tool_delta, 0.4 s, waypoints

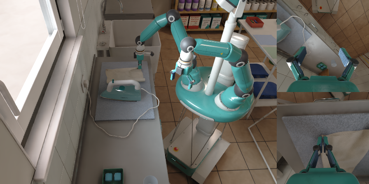R 20 1040 1383, 0 100 0, 5 0 -100, 2. L 229 755 861, 0 100 0, 74 0 -67, 96. Camera 1080, 1 69 72, 100 -1 0

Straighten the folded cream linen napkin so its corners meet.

R499516504500500500526 L500500500
